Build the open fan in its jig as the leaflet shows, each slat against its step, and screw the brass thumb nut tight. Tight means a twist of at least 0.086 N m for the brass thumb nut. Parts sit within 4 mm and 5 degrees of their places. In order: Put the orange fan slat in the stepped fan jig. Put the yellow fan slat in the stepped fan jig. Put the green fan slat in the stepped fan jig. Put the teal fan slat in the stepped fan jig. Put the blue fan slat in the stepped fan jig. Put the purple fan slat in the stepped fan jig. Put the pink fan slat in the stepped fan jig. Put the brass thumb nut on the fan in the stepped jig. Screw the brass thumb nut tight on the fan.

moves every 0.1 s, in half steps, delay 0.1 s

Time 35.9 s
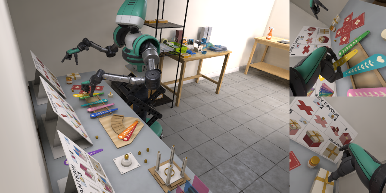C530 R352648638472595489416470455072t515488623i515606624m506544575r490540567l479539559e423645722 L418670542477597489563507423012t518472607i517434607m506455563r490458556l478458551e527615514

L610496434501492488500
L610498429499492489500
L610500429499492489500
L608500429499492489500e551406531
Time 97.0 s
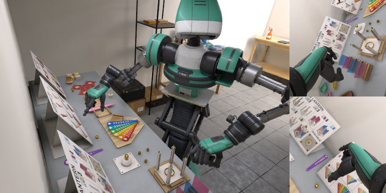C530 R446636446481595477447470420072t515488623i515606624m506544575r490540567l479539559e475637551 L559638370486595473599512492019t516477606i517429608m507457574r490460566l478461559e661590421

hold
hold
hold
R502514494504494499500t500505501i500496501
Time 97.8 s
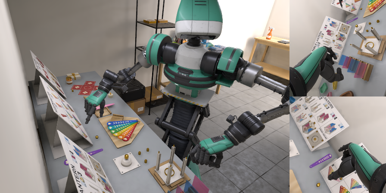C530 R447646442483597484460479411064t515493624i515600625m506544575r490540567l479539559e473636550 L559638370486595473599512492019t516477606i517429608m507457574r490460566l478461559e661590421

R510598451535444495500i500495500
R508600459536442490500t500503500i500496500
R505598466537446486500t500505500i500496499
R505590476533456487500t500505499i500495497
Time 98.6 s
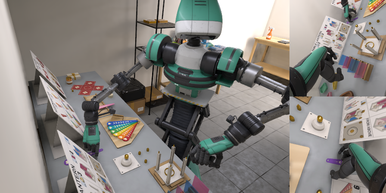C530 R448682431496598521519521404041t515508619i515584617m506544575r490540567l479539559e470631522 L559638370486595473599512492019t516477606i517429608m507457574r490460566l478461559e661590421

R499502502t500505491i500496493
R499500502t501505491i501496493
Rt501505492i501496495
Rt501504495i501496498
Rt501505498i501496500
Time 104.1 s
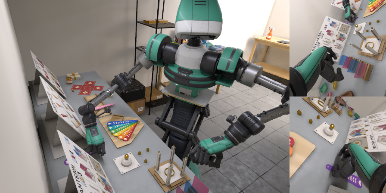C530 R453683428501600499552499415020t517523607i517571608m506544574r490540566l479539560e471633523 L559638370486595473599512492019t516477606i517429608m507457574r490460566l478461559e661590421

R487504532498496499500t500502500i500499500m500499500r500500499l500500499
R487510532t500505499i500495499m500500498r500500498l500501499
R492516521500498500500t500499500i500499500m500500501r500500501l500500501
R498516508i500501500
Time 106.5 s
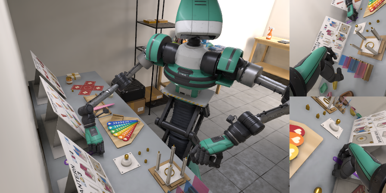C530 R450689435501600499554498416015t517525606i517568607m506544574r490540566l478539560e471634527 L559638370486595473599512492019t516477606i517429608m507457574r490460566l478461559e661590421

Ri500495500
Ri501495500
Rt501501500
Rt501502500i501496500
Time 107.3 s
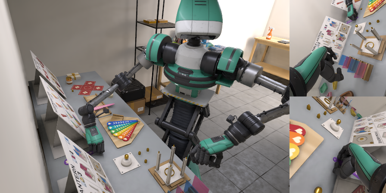C530 R450688435500600498555498417005t517531607i518559608m506544574r490540566l478539560e471634527 L559638370486595473599512492019t516477606i517429608m507457574r490460566l478461559e661590421

R504504501t501510494i502491494
R510502501m500500497r500500497l501501497
R520500502t501509495m500500497r500500497l501500497
R529500502m500500497r500500497l501500497
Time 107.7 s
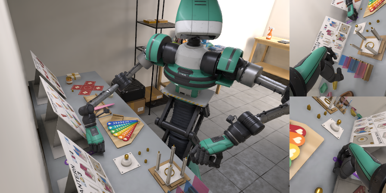C530 R451689435500600498555498417005t518532607i519560608m506544571r490540563l479539557e471634528 L559638370486595473599512492019t516477606i517429608m507457574r490460566l478461559e661590421

R536500504m500500497r500500497l500500498
R541500503m500500497r500500497l500500498
R545500504
R543500504m500500497r500501497l500501498
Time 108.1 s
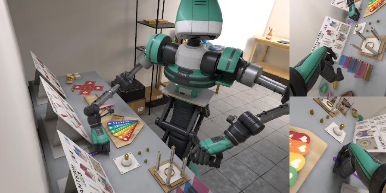C530 R459689435500600499555499417005t518532607i519560608m506544567r490540559l479539554e473636532 L559638370486595473599512492019t516477606i517429608m507457574r490460566l478461559e661590421

R534498504
R526498503
R514500502m500501498r499501499l500501499
hold
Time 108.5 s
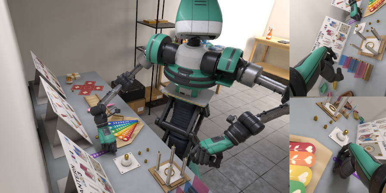C530 R466689436500600499555499417005t518532607i519560608m506544564r490541557l479540552e474638535 L559638370486595473599512492019t516477606i517429608m507457574r490460566l478461559e661590421

hold
Rr500502499l500501499
Rt500507497i501493496r500501499
R500498500t500502499i500497499r500499500l501500500
R500498500498502499500t500499500i500501500r500499501l500499501
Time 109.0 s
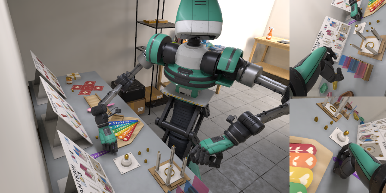C530 R466689436500600499555499417005t518532607i519560608m506545563r490542556l478542551e474638534 L559638370486595473599512492019t516477606i517429608m507457574r490460566l478461559e661590421

R498492499t500498500
R496488499t500497501i500503500
R482484489t500495501i499506500m500499503r500499502l500500501
R467486478t499492500i498510500m500499506l500500503
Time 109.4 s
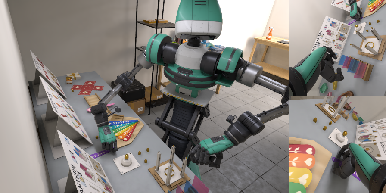C530 R465686435500600498554498416010t518528608i518563608m506544563r490541557l478541552e473637534 L559638370486595473599512492019t516477606i517429608m507457574r490460566l478461559e661590421

R453488468t499494499m500500507r500499506l501499503
R450494465m500500506l502497504
R456496471m500500505l501498503
R469496479m500500504r500500502l501499503
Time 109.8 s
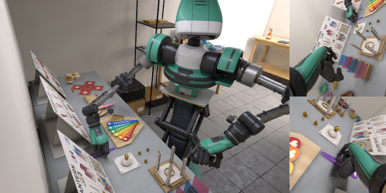C530 R455685429501600498554498416020t517523607i517571608m506544572r490540563l479538556e472634524 L559638370486595473599512492019t516477606i517429608m507457574r490460566l478461559e661590421

R482496489r500500502
Rm500500501r500500502l500500502
Rr500500502
hold
hold
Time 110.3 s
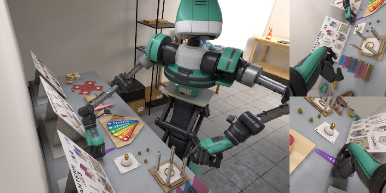C530 R453685427501600498554498416020t517522607i517571608m506544574r490540566l479538559e471633522 L559638370486595473599512492019t516477606i517429608m507457574r490460566l478461559e661590421

R499508502502500501500
R497514503
R498516501
R499514502500502500500
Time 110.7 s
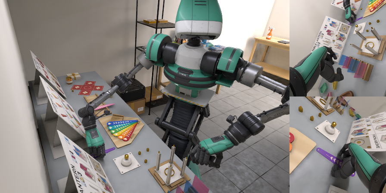C530 R452687428501600499554498416020t517522607i517571608m506544574r490540566l479538559e472633521 L559638370486595473599512492019t516477606i517429608m507457574r490460566l478461559e661590421

R502512501
R500508500
hold
hold
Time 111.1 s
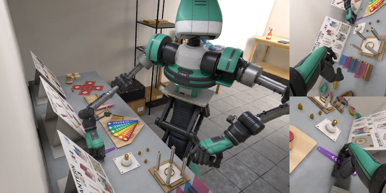C530 R452689428501600498554498416020t517522607i517571608m506544574r490540566l479538559e472633521 L559638370486595473599512492019t516477606i517429608m507457574r490460566l478461559e661590421

R499504502t500503500i500497500
R499504502501500498500t500505500i500495500
hold
Ri500495500
Ri501495500
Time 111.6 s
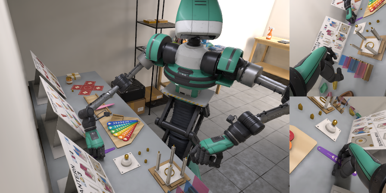C530 R452689428501600499554498416014t517526606i517567608m506544574r490540566l479538559e472633521 L559638370486595473599512492019t516477606i517429608m507457574r490460566l478461559e661590421

Rt501502500i501495500
Rt500500499i500498499
Rt500504498i501495498m500500498r500501498l500501498
Rt500508497i501492496m500500497r500500497l501500497
Rt501509497m500500497r500500497l501501497
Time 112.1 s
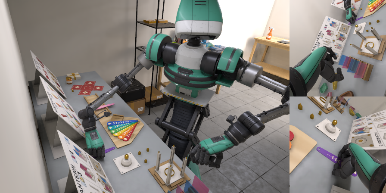C530 R452689428501600499554498416013t517527606i518565608m506544572r490541564l479539557e472633521 L559638370486595473599512492019t516477606i517429608m507457574r490460566l478461559e661590421

Rt501510496i502489495m500500497r500500497l501501497
R500502500m500500497r500500497
R500498500m500500497r500500497l500500498
R502492501m500500497r500500497l500500498
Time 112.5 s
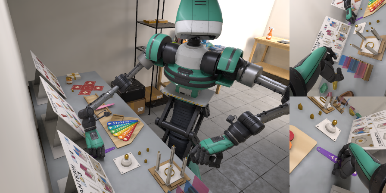C530 R452689428501600499554498416012t518527607i518565608m506544568r490540561l479540554e472633521 L559638370486595473599512492019t516477606i517429608m507457574r490460566l478461559e661590421

R504482501
R507468504m500500497r500501497l500501498
R516456511497500503500
R537452525490502505500m500500497
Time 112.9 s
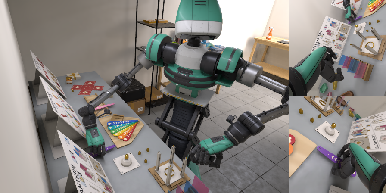C530 R454682429500600498554498416012t518527607i518565608m507544565r490541557l479541552e471633524 L559638370486595473599512492019t516477606i517429608m507457574r490460566l478461559e661590421

R561452540486502506500
R579454552483502508500t500510495m500501498r499501499l500501499
R584454555481502507500
R584456555484502506500
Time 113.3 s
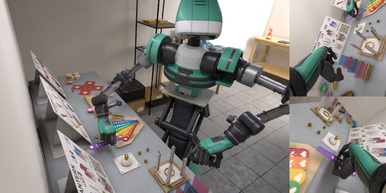C530 R467674436494599488553493415013t518527607i518565608m507545563r490542557l478541551e471636539 L559638370486595473599512492019t516477606i517429608m507457574r490460566l478461559e661590421

R579460552486502504500
R560470538491502504500
R537480523496500501500
R518492509
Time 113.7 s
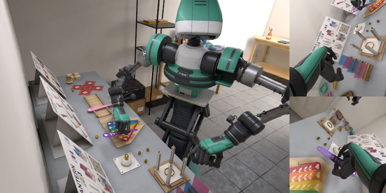C530 R482666446490597479552487416013t518527607i518565608m507545562r490542556l478542551e474634557 L559638370486595473599512492019t516477606i517429608m507457574r490460566l478461559e661590421

R505498504
hold
hold
B500500499
B500501492
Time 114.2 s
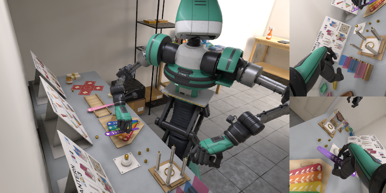C530 R483666446491597479552487416013t518527607i518565608m507545562r490542556l478542551e474634557 L559638370486595473599512492019t516477606i517429608m507457574r490460566l478461559e661590421

B500502478
B501502462
B501503448
B501504438
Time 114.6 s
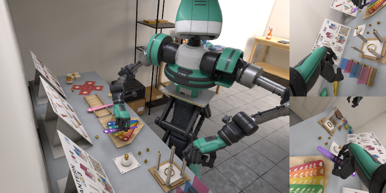C530 R478665453489597480545487412013t518527607i518565608m507545562r490542556l478542551e479634567 L548638371484595474598512484019t516477606i517429608m507457574r490460566l478461559e652590411

B501505431
B501505429
B501505430
B501504436
